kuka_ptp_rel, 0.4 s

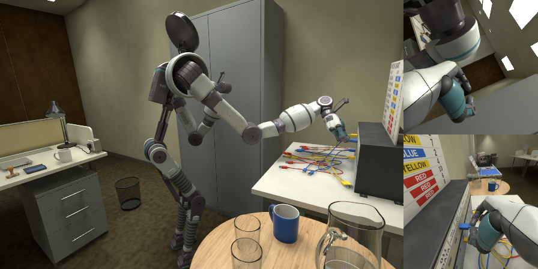R joints 60 11 20 73 -58 -109 127, 702 -660 921, 22 -54 -81, -93 -36 -1, 0, tips 22 51 132, 28 70 134, 9 55 79. L joints 37 -1 -34 137 -148 -110 105, 313 239 1276, 17 97 18, 98 -18 1, 7, tips 24 -39 133, 26 -78 136, 9 -54 93. Torso joints 493. Base. Camera -336 -1247 1251, 38 89 -24, 91 -40 -7

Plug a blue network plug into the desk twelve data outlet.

R: PTP_REL {A1 -0.87, A2 -0.52, A3 -0.16, A4 1.96, A5 -0.32, A6 -0.75, A7 -0.59}
R: SET_thumb({thumb_x -3.3, thumb_y -23.9, thumb_z 10.9})
R: SET_index({index_x -4.8, index_y 21.8, index_z 11.1})
R: SET_middle({middle_x 0.0, middle_y -3.0, middle_z 10.3})
L: PTP_REL {A1 -0.04, A2 0.10, A3 0.11, A4 0.28, A5 0.11, A6 0.07, A7 -0.04}
L: GRIP(6.6)
SET_base({forward 0.5, left -0.7, turn_left -0.04})
